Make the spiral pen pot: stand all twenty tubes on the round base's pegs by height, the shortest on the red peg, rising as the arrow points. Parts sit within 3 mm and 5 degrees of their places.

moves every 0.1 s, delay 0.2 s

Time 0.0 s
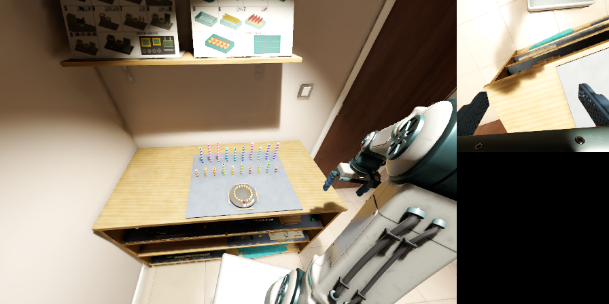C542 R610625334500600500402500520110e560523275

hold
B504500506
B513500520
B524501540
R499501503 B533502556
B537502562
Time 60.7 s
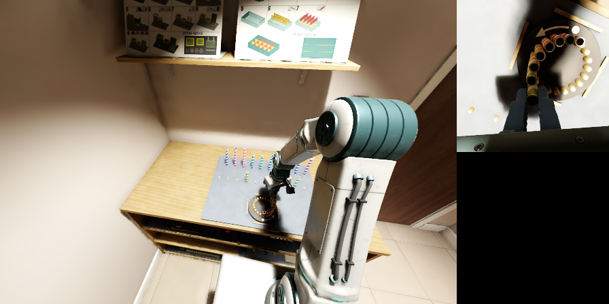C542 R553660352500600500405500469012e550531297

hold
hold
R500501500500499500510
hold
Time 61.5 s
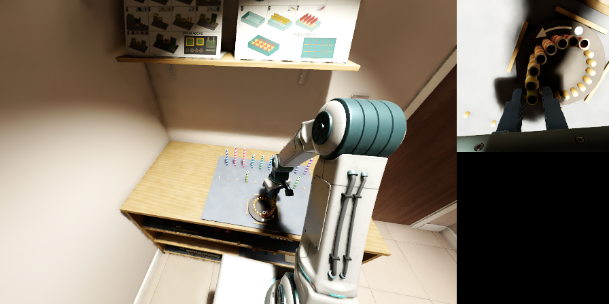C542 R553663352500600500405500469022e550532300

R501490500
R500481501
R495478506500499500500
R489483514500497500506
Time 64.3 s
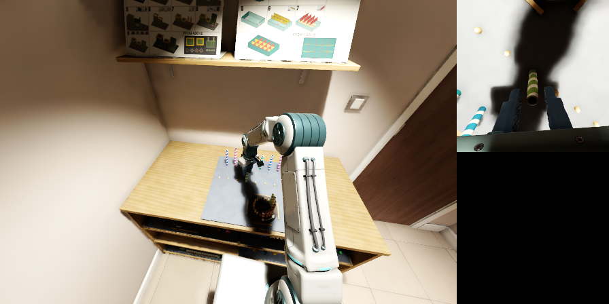C542 R525664389500600500419500441028e540549322

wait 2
R500500500500500500497
R500500500500500500497
R500500500500500500497
R500500500500500500497
R500500500500500500497
R500498500500500500497
R500490501500500500497
R501481499500500500497
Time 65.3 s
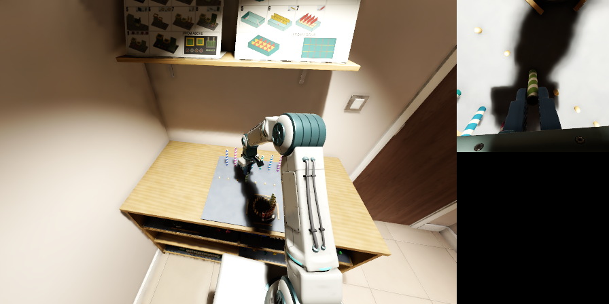C542 R525664389500600500419500441013e540550322

R507478491500500500497
R515482482500500500506
R523486473
R529490466
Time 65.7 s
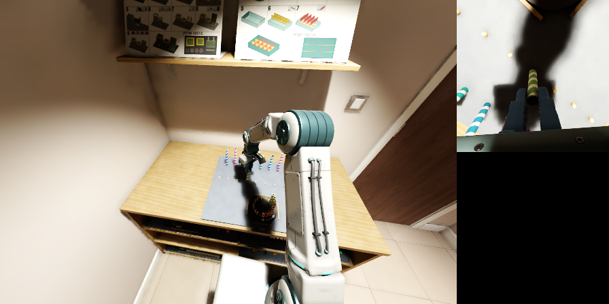C542 R527657387500600500419500441013e541546318

R532494461
R533497459
R532499461
R529500465
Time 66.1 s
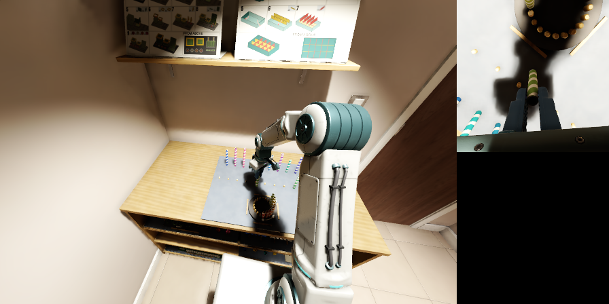C542 R539653373500600501419500441013e546537307

R523503472
R516505480
R508504490
hold
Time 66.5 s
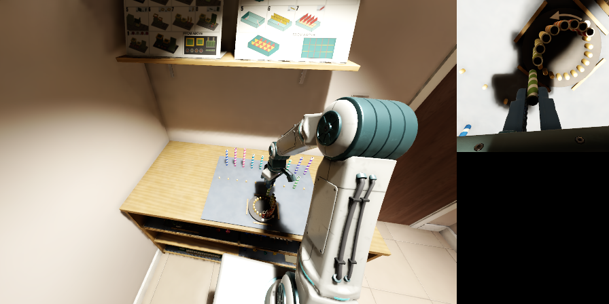C542 R550654359500600500419500441013e551531298

hold
hold
hold
R499500496
R498501493
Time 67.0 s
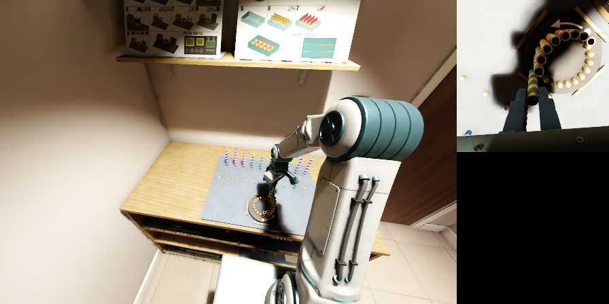C542 R552655358500600500419500441013e551531297

R497501493
R498502496
R499503498
R500504499
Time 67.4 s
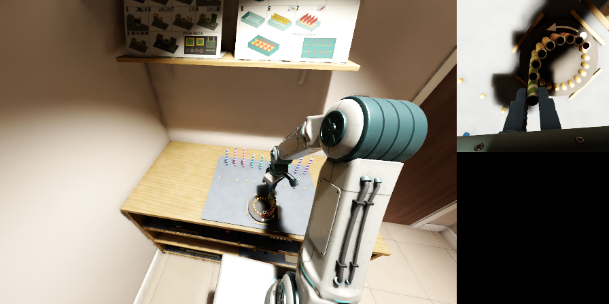C542 R551655355500600500419500441013e551530296

R500507500
R500510500
R500512500
R500511500
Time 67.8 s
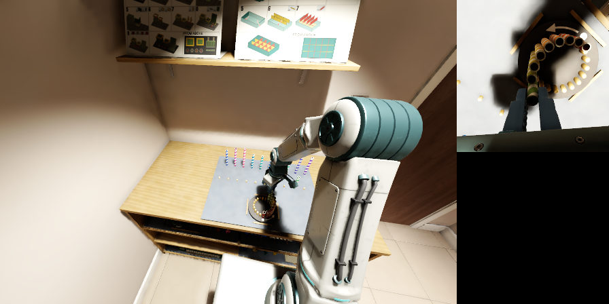C542 R551657355500600500419500441013e551531297

R500507500
hold
hold
R500501500500500500510
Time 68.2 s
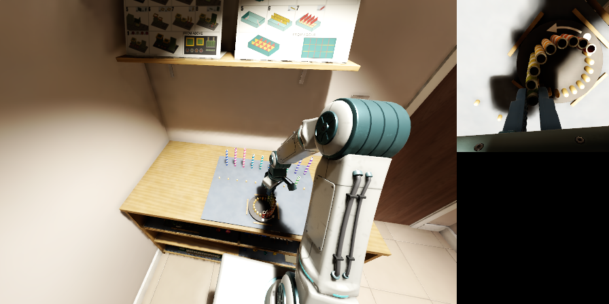C542 R550661355500600500419500441013e551532300

hold
hold
hold
hold
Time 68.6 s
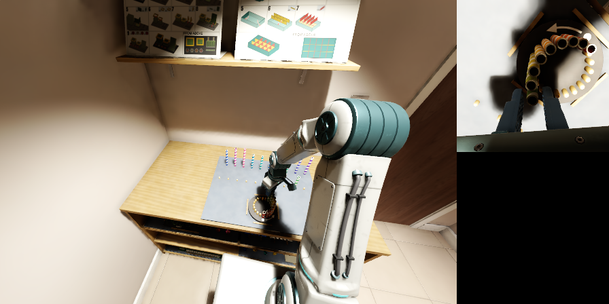C542 R550661355500600500419500441023e551532300

hold
R501489499
R502478499
R509475503500498500500
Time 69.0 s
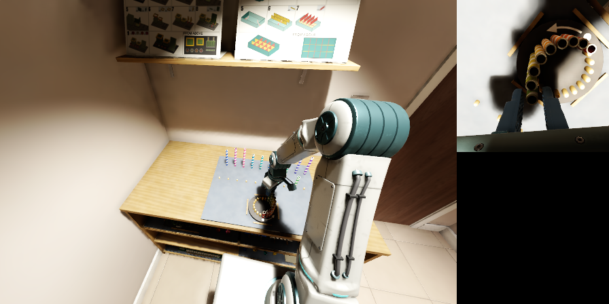C542 R550661355500600500419500441023e551532300

R517479509500496500506
R527486515500495500500
R534491519500493500500
R540496523500492500500
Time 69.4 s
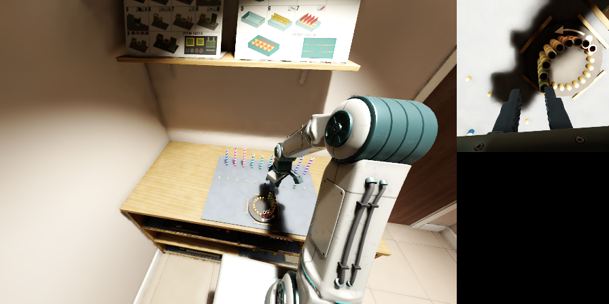C542 R555651357500600500421500438029e552530294

R544500525500491500500
R545504526500490500500
R545506526500490500500
R541508524500491500500
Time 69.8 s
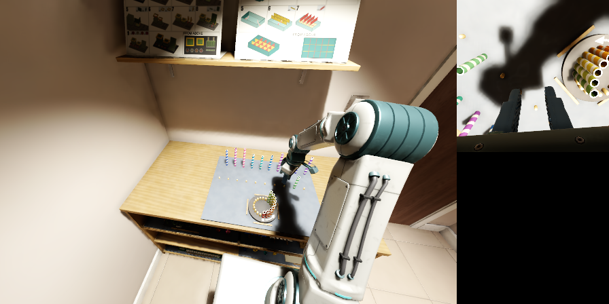C542 R573650367500600500429500429029e560533299

R536509520500493499500
R527510515500494499500
R518509511500496500500
R509505506501498500500
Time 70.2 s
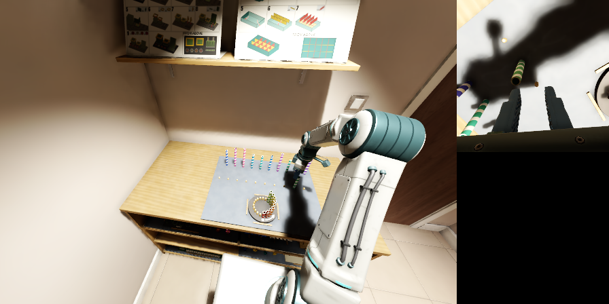C542 R589654377500600500439500421029e570541306

R503502502
hold
hold
R501507500
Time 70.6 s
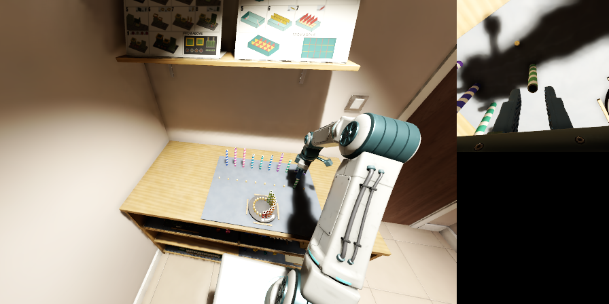C542 R593656379500600500441500419029e574545309

R501514499
R500518499
R500515500
R500509500
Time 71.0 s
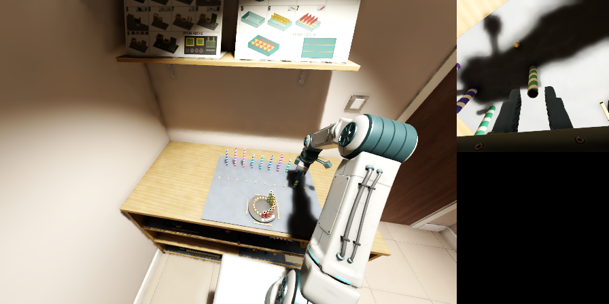C542 R593660378500600500441500419029e574546310

hold
hold
R499499501500500500481
hold
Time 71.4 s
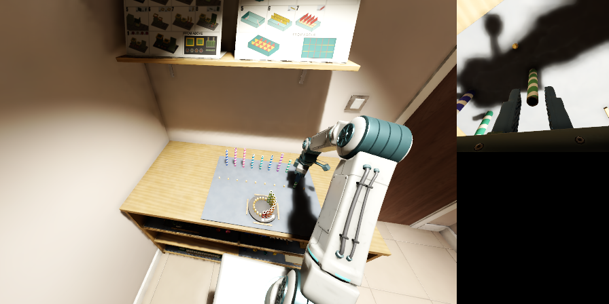C542 R593663378500600500441500419029e575548312

R500500500
hold
hold
hold
R500490500
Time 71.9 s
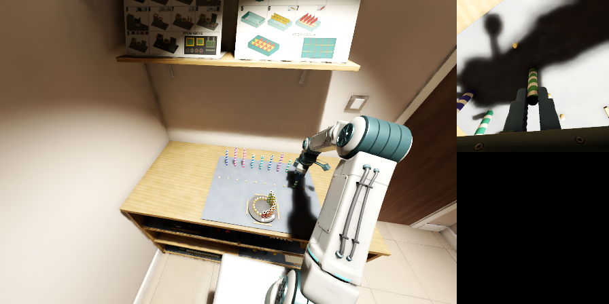C542 R593663379500600500441500419012e575548312

R499481499
R491478496
R482483492
R471488488
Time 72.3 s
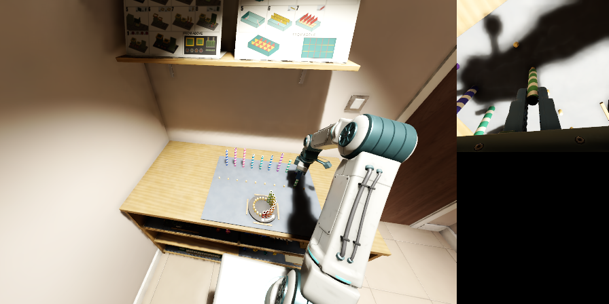C542 R592658378500600501441500419012e574546310

R463493485
R457496483
R453498481
R452499481
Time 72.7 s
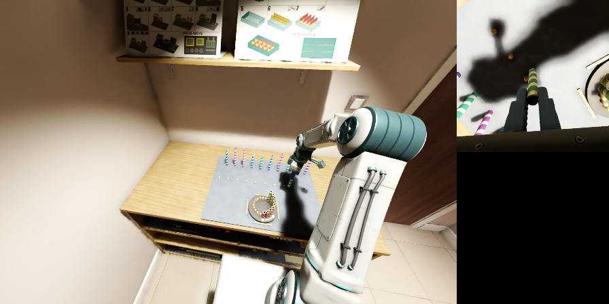C542 R579653373500600501441501419012e568539305

R453500481
R457500483
R461500484
R470500486
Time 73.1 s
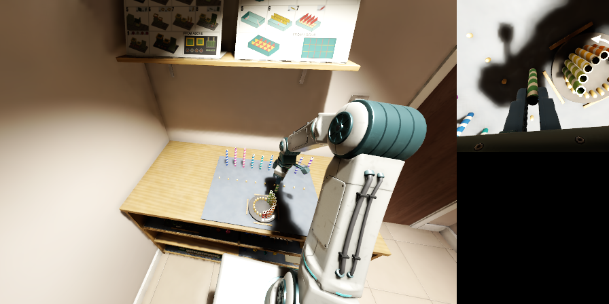C542 R559653365500600500441500419012e558534300

R479500489
R490500494
R497500498
hold
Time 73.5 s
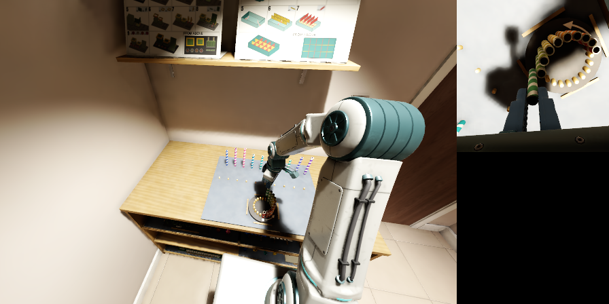C542 R548653360500600500441500419012e552531297

hold
R500500496
R499501493
R499501493
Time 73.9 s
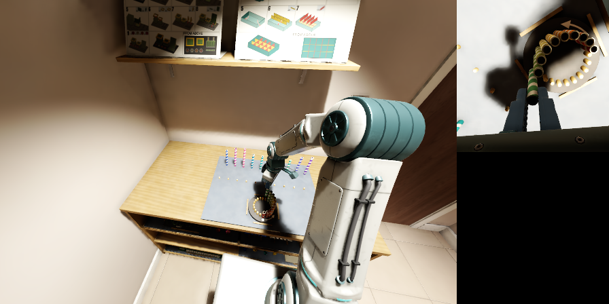C542 R548653359500600500441500419012e552531297

R500501495
R500503498
R500505499
R500508500
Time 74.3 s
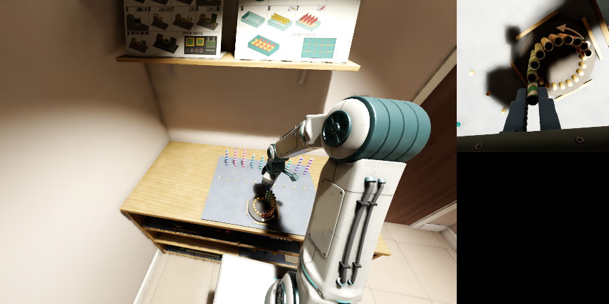C542 R547653357500600500441500419012e552530296

R500510500
R500511500
R500511500
R500507500
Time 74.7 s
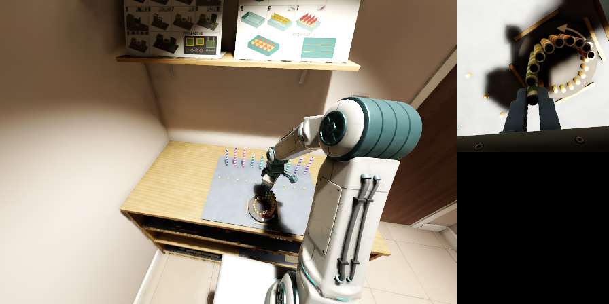C542 R547657357500600500441500419012e552531298

hold
R500500500
hold
R500500500500499500510
hold
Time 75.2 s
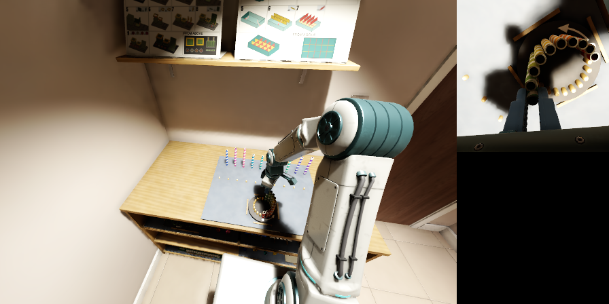C542 R547660357500600500441500419012e552532300

R500500500500500500500
hold
hold
R500491499
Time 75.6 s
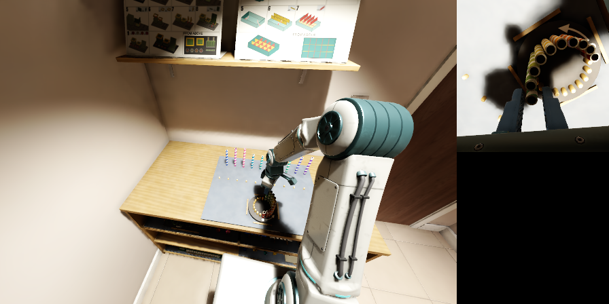C542 R547660357500600500441500419022e552532300

R500483499
R504479503500499500500
R510480510500498500506
R517483519500496500500
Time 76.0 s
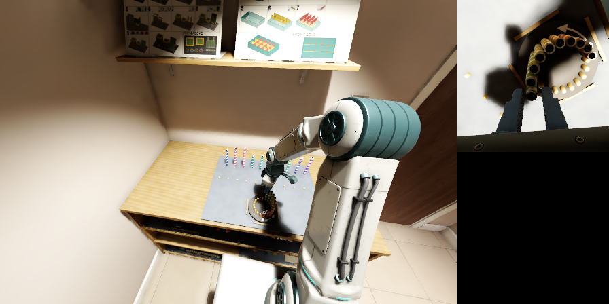C542 R547656357500600500441500419022e552531297

R522487526500495500500
R527492533499494500500e510511517
R531496538500494500500
R533499541500494500500
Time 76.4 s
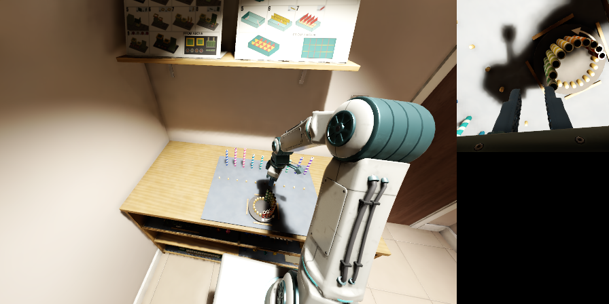C542 R554649364500600500446500416028e555531297

R535500543500494500500
R536503544500493500500
R535505544501493499500
R534506542501494499500
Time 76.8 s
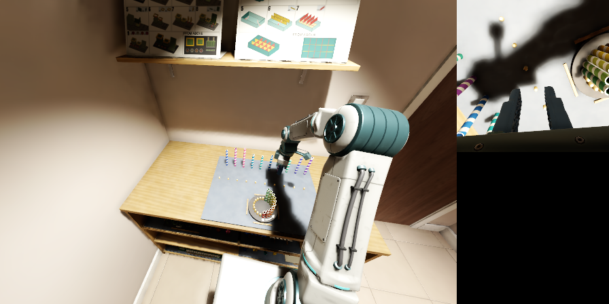C542 R567648381500600500453499412028e561539307

R532506539500494500500
R529508535500494500500
R525508530501495500500
R518508522501496499500
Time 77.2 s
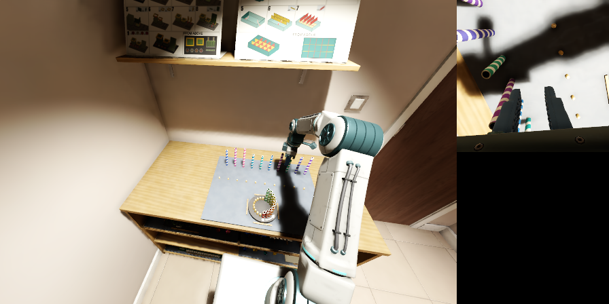C542 R581650398500600499462499407028e569553320

R512507515501497499500
R506505508
hold
R500500500500500500500
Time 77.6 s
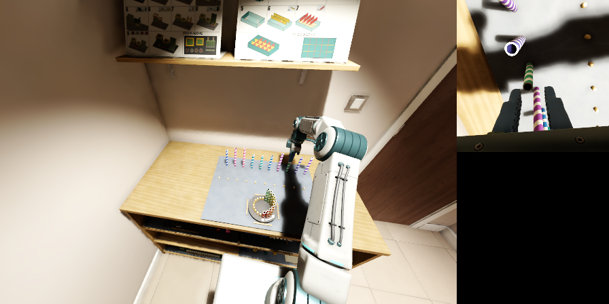C542 R590654408500600500468500405028e573564327

hold
hold
R500507500
R500515500
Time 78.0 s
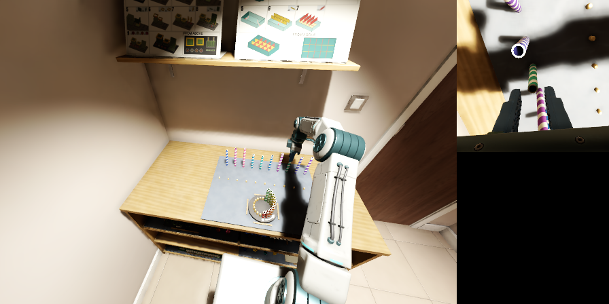C542 R590654409500600500469500405028e574565327

R500518500
R500515500
R500508500
R500503500
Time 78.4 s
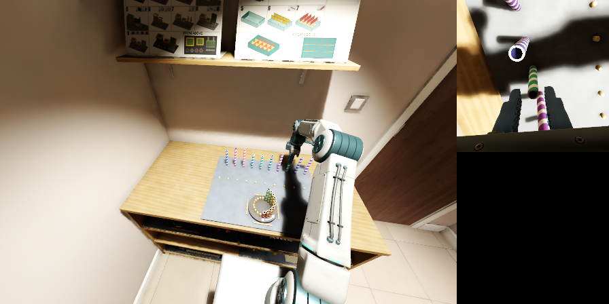C542 R590659409500600500469500405028e574567328

hold
R500500499500500500482
hold
hold
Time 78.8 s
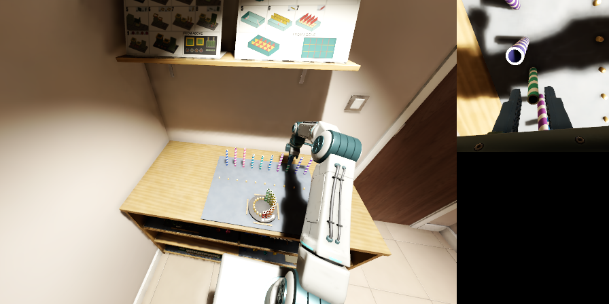C542 R590661409500600500469500405028e574568329

hold
hold
R500500500500500500497
R500500500500500500497
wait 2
R501490500
R500480499
R492476492
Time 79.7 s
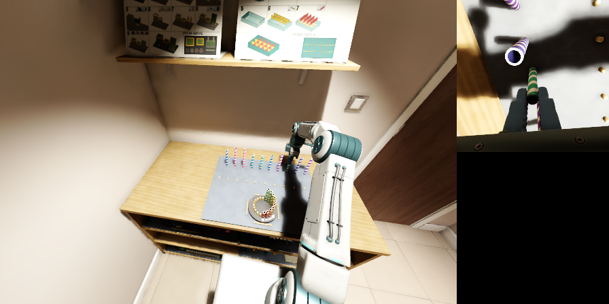C542 R590661409500600500469500405013e574568329

R482480482
R473484473
R467488467
R463492463
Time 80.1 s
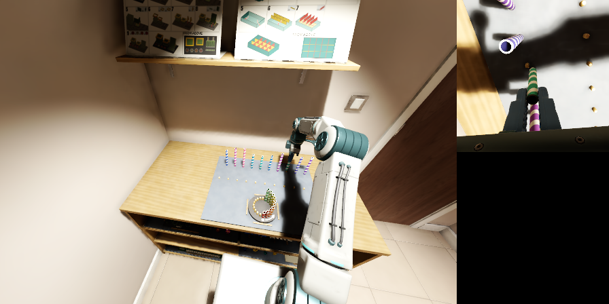C542 R587653405500600500469500405013e572560324

R461495460
R460498459
R459500460
R460502460
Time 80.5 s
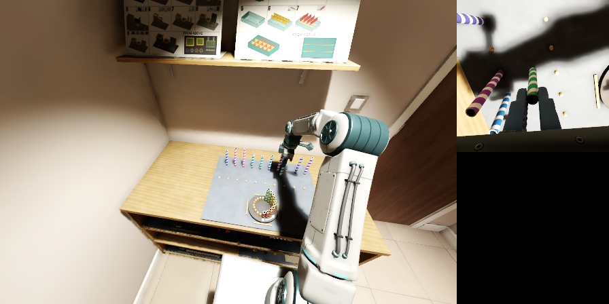C542 R572649390500600500468500405013e565545314

R461503460
R464504462
R467504466
R474503472
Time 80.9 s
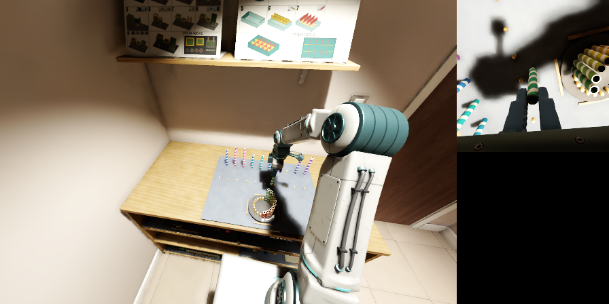C542 R555650373500600500468500405013e557535304

R482502479
R491501489
R497501496
hold
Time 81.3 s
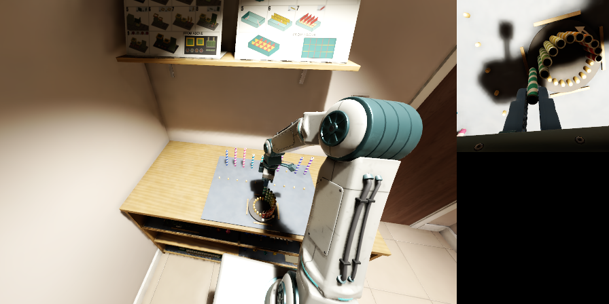C542 R544651361500600500468500405013e552531297

hold
R501500497
R502501494
R502501494
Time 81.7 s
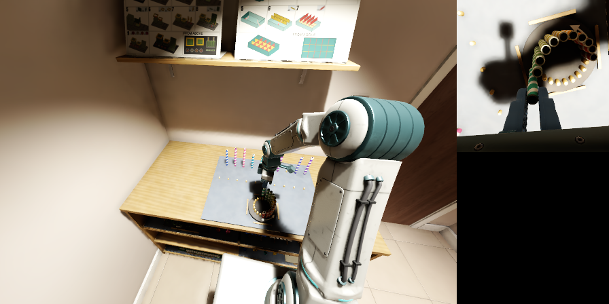C542 R543651360500600500468500405013e552531297

R501501496
R500503498
R500505499
R500507500
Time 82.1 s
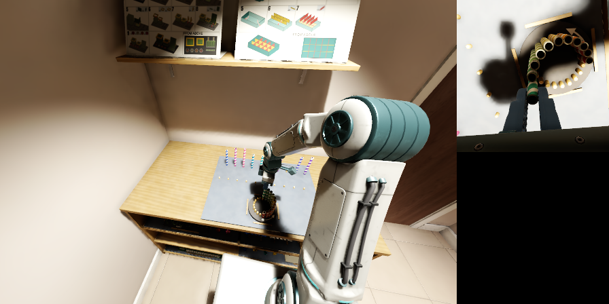C542 R544652358500600500468500405013e552530296

R500510500
R500512500
R500512500
R500507500
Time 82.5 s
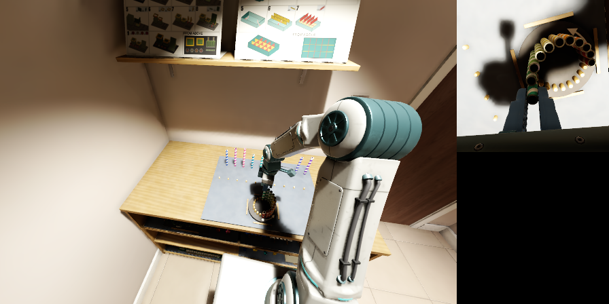C542 R544655358500600500468500405013e552531298

hold
hold
R500500500500500499510
hold
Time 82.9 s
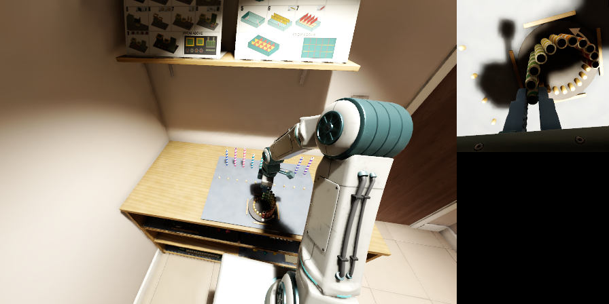C542 R544658358500600500468500405013e552532300

hold
hold
hold
hold
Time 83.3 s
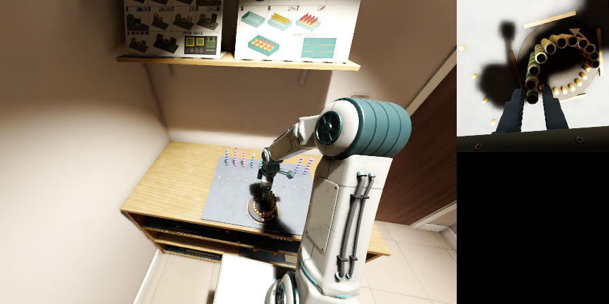C542 R544658358501600500468500405023e552532300

R500494499
R499489499
R499486501
R500486503500501500506
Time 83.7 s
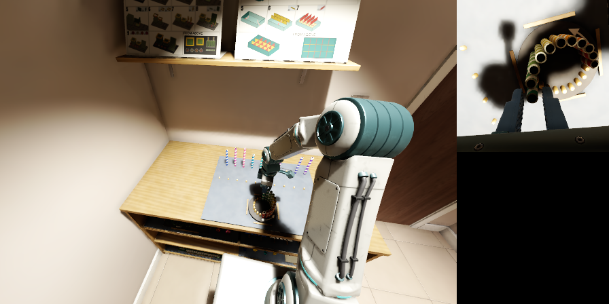C542 R543656358501600500468500405023e551532299

R501487508500507501500
R501490512500514501500
R502494517500523500500
R502497521500531500500
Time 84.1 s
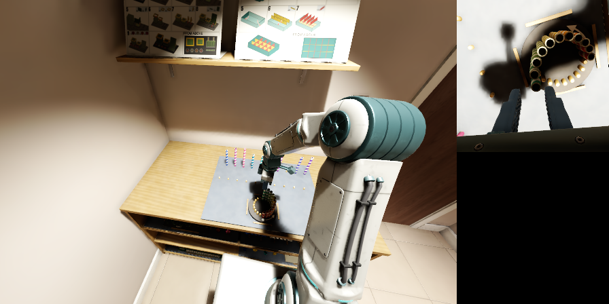C542 R544651360500600500462500408029e551530296

R502499524500536500500
R503501527501539500500
R504501530501540500500
R504501531500540500500
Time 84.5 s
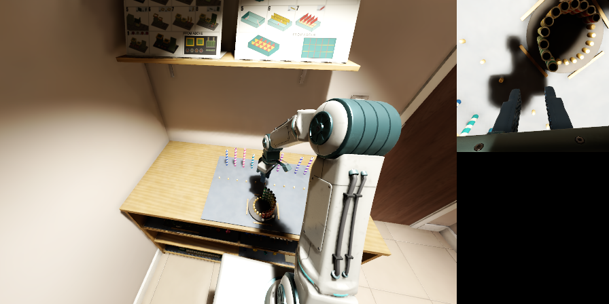C542 R544650369500600499425500434029e549533301

R504501532500540500500
R504501533501541500500
R504500533501541500500
R504500533501540501500
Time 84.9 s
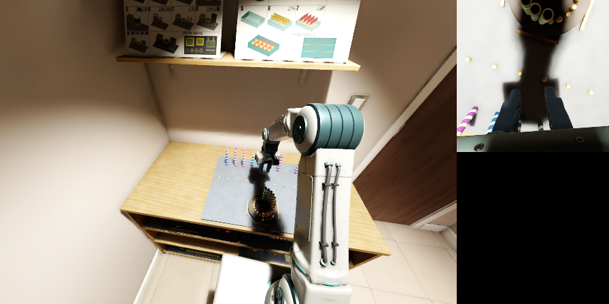C542 R546650382500600499401500487029e545538309

R504500533501540500500
R504500532500540500500
R503500531500540500500
R504501530501541500500
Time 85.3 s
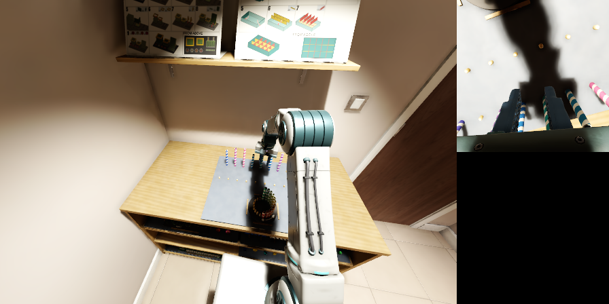C542 R547650396500600500411500545029e541546318

R504502527501541500500
R503502524501540500500
R503503520501538500500
R503503517500534500500
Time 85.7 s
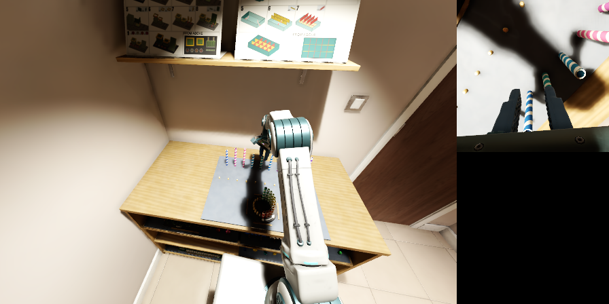C542 R549651408500600500451500587029e538556327

R502504512500527500500
R501504508501520500500
R501502503501511500500
hold
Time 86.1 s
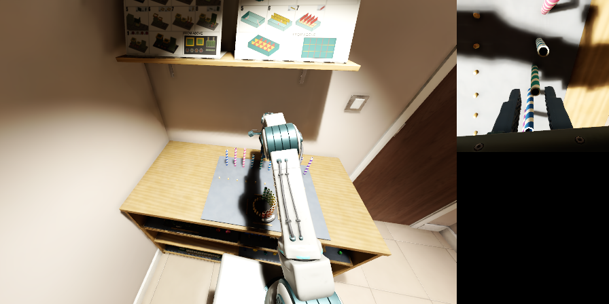C542 R549652414500600500494500600029e535563332

hold
R500500500
R500501500
R499508500
R498515500
